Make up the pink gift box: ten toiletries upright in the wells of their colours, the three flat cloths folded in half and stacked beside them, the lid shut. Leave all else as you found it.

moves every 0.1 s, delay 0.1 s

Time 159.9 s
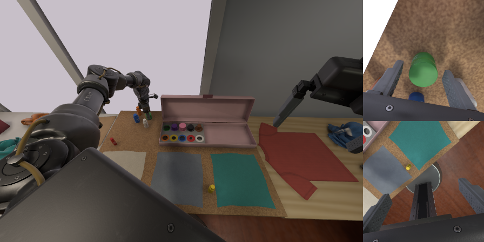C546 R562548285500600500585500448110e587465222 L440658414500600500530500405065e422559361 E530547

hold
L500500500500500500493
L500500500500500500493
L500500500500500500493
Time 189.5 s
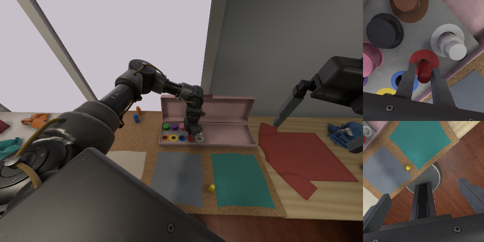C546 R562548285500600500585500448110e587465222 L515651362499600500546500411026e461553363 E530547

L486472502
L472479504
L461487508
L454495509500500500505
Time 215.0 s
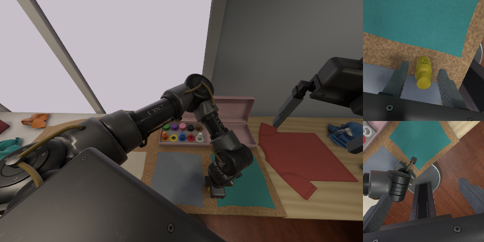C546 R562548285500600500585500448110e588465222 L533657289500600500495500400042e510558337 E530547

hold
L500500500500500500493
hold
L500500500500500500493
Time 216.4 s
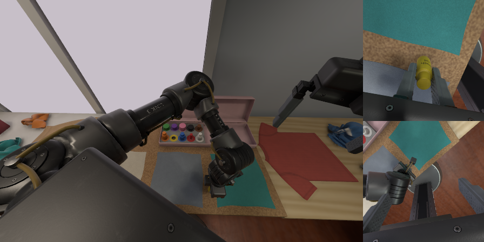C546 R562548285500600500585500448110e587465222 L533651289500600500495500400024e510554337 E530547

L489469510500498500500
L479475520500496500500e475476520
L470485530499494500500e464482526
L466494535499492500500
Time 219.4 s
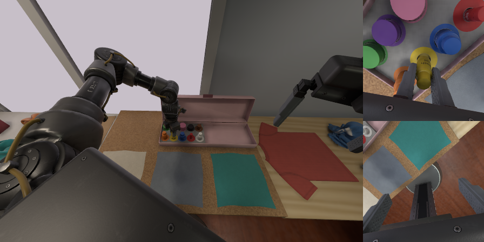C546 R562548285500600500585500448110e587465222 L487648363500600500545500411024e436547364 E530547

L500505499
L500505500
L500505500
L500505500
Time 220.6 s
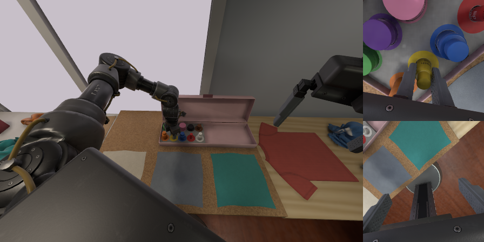C546 R562548285500600500585500448110e587465222 L487655363500600500545500411024e437551364 E530547

hold
L500500500
hold
hold
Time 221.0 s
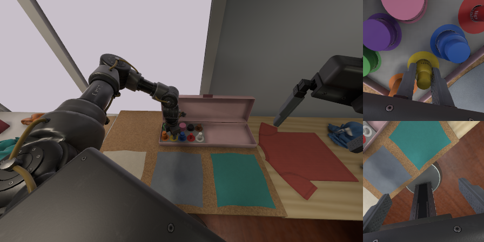C546 R562548285500600500585500448110e587465222 L487655363500600500545500411024e437551364 E530547

hold
hold
hold
L500500500500500500510
L500500500500500500509
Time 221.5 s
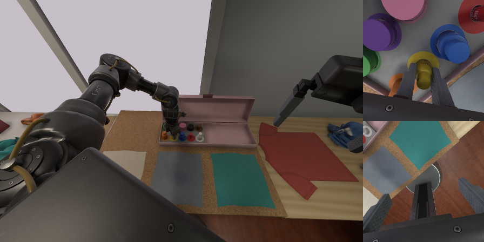C546 R562548285500600500585500448110e587465222 L487655363500600500545500411028e437551364 E530547

hold
hold
hold
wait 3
R503506501500503500497e508505506 L500493500
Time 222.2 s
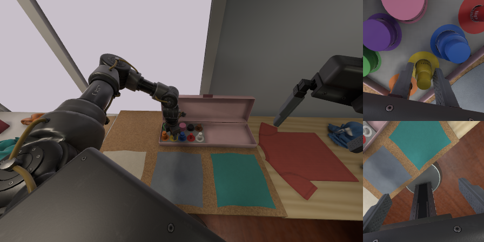C546 R562548285500600500585500448110e587465222 L487655363500600500545500411033e437551364 E530547

R507514503500506500491e516510513 L500486500
R512523506500509500500 L500478500
R515529508500512500493 L502472499
R518534509500515500500 L505468496500501500500
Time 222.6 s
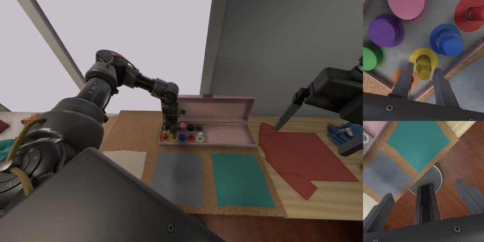C546 R566556288500600500579500438094e594469228 L487647363500600500545500411033e435546363 E530547

R519538509500517500492 L510468491500502500503
R521541509500517500500 L519480482500504500500
R522542510501517500493 L528494474499507501500e531494502
R522542511501518500500 L533503470499508501500e539499502
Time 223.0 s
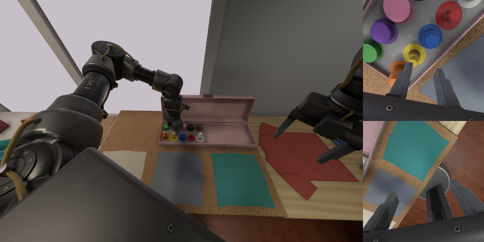C546 R575572291500600500562500421079e602477237 L494639356500600500540500408036e441541364 E530547

R522542510500518500492 L534504470500508500500e541501500
R521541510500517500500e523531522 L533504470500508500500
R520540510500517500493e524534521 L533503469500509500504
R520541510501518500500e525538520 L534503469500509500500
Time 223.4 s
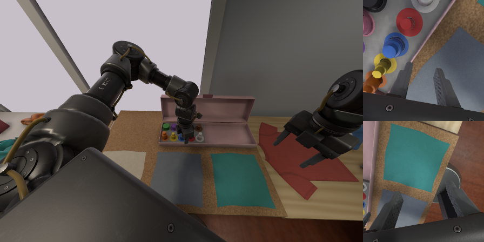C546 R583589295499600499540500408064e611489246 L508640343500600500529500404040e459542363 E530547

R521541510501518499492e524539519 L534503469500508500500
R520542509500518499500e522539517 L533503469500508500500
R518542509500517500493e521542515 L533503470500508499500
R516544508501517500500e518543514 L533503470499508499500
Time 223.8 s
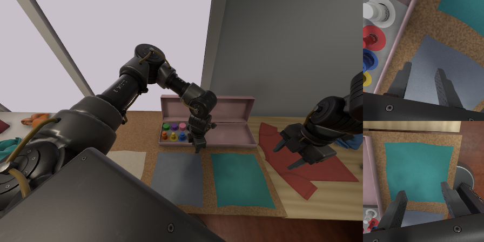C546 R591606299500600499516499401049e620505253 L521642331500600500518500402040e475543358 E530547

R514545507501517499497 L533503469499508500504
R512545506500513499500 L533503469500509500500
R511546506500509500500 L533503470500508500500
R509547505 L532504470500508500500
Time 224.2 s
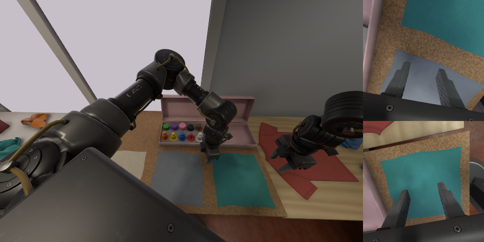C546 R597625302500600499497499400046e624521259 L534643318500600500506500400044e492546351 E530547

R507548503e509543508 L532506470500508500500
R504547502501500500500e507542507 L529513473500507499500
R503547501e505544506 L524522478500505499503
R501544501e503544505 L515529485500503500500
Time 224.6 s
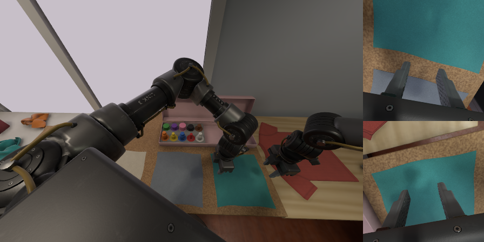C546 R599645303500600500495500400046e627538263 L546648307500600500497500400047e505551342 E530547

R500539501e502539503 L508530493
R500533500e498528504 L503527498
R500527500e497521504 L500523500e501512498
R499520500e499518502 L499518500e501510498
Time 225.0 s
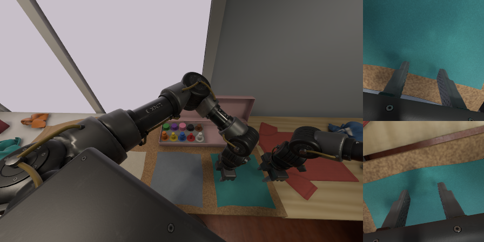C546 R599659303500600500496500400046e627550264 L548659305499600500496500400047e508558339 E530547

R499515500e500515499 L500513500e501509498
R500508500e501510499 L500507499e500507499
hold
hold
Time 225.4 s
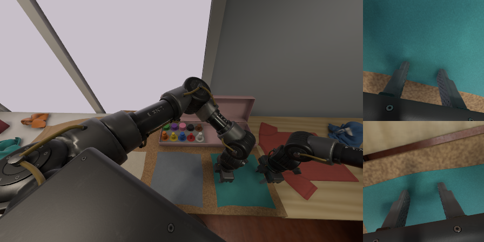C546 R599663303500600500495500400046e627555264 L548663305500600500496500400047e509561338 E530547

hold
hold
L500500500
R500501500 L500501500
R500502500 L500502500
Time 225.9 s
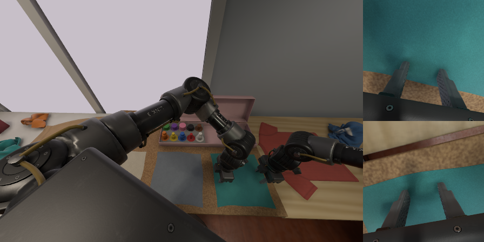C546 R599663303500600500495500400046e627555264 L548663305500600500496500400047e509561338 E530547

R500503500 L500503500
R500503500 L500503500
R500503499 L500503500
R500503500 L500503500500500500497
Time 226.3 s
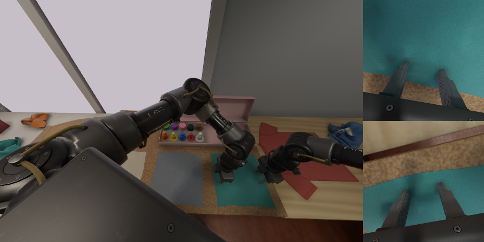C546 R599664303500600500496500400046e627556264 L548664305500600500496500400047e509562338 E530547

R500504500
hold
R500503500
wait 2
R500503500500500500493 L500502500500501500495
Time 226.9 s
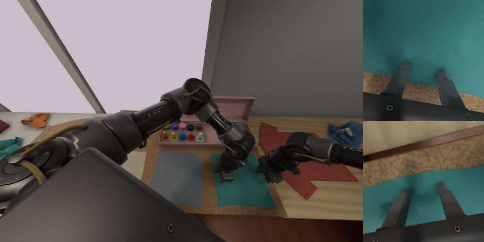C546 R599664303500600500496500400046e627556264 L548664305500600500496500400045e509562338 E530547

hold
hold
R500502500500500500490
R500502500500500500495 L499503501500500500495
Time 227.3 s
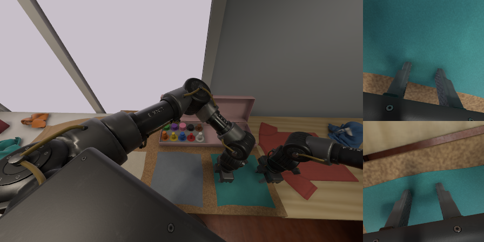C546 R599664303500600500496500400034e627556264 L548664305500600500495500400040e509562338 E530547

R500503500500500500505
hold
hold
R500503499500500501494 L499502500500500500494
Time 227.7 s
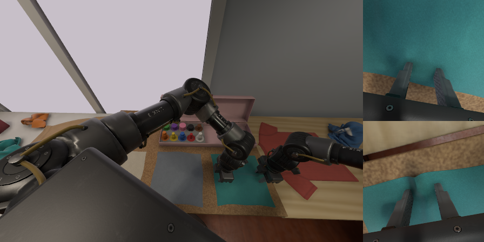C546 R599664303501600500496500400036e627556265 L548664305500600500495500400036e509562338 E530547

hold
L500503501
hold
R500503501500500500495 L500503501500500500495
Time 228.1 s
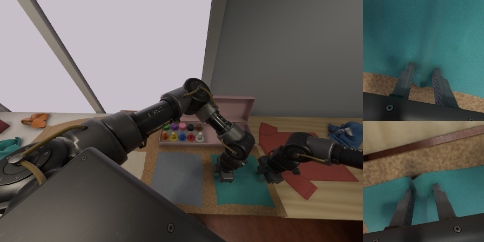C546 R599664303500600500496500400031e627556264 L548664305500600500495500400031e509562338 E530547

hold
R500503501500500500494 L500502501500500500494
hold
R500503500500500500494 L500503501500500500495
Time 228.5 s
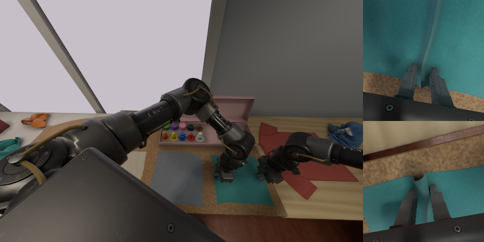C546 R599664303500600500496500400022e627556264 L548664305500600500495500400022e509562338 E530547

hold
R501502500500500500495 L500503500500500500495
hold
R501503501500500500496 L499502500500500500495
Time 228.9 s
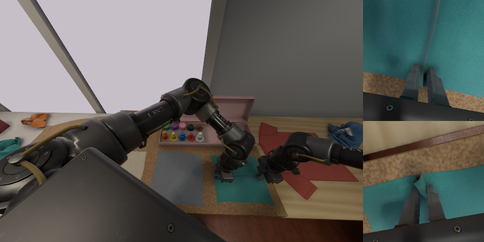C546 R599664303500600500496500400013e627556264 L548664305500600500495500400014e509562338 E530547

hold
R500503500500500500497 L500503501500500500497
hold
hold
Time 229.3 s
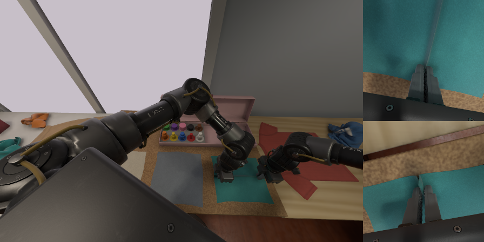C546 R599664303500600500496500400006e627556264 L548664305500600500495500400003e509562338 E530547

R501503500
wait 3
L500502500
hold
L500503500
hold
R501503500500501500490
hold
hold
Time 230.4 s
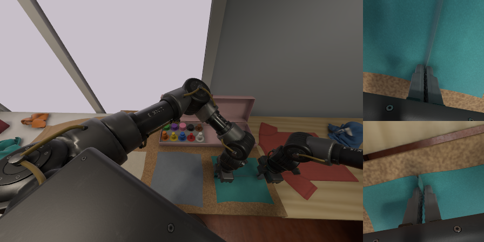C546 R599664303500600500495500400003e627556264 L548664305500600500495500400003e509562338 E530547

hold
hold
hold
L500502500
hold
L500503500
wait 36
R502497500 L500497500
R502492500 L500492500
R501486501 L500486501
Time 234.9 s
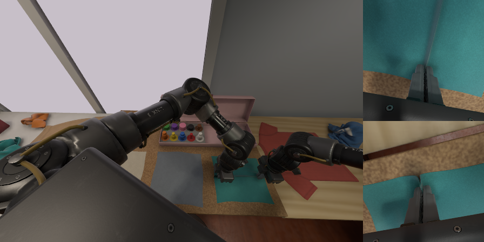C546 R599663303500600500495500400002e627555263 L548662305500600500495500400003e509561338 E530547

R500481500 L499481500
R500477500 L499477500
R500475499 L499475500
R501473500 L500473500
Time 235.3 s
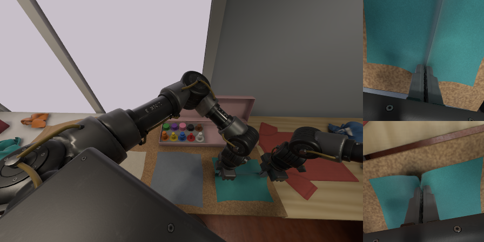C546 R599654303500600500495500400002e628549262 L548654305500600500495500400003e508555340 E530547

R500472500 L500472500
R500472500 L500472500e499476500
R500472500 L499472500
R500472500 L499472501
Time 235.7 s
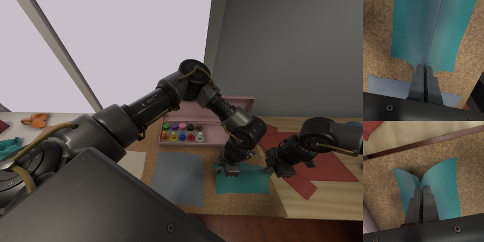C546 R599642303500600500495500400002e629540260 L548642305500600500495500400003e507546340 E530547

R500473502 L499473502
R500474505501500500500 L500475505501500500500
R499477508503500500500 L499477507503500500500
R499480509504500500500 L499480510504500500500e499473495
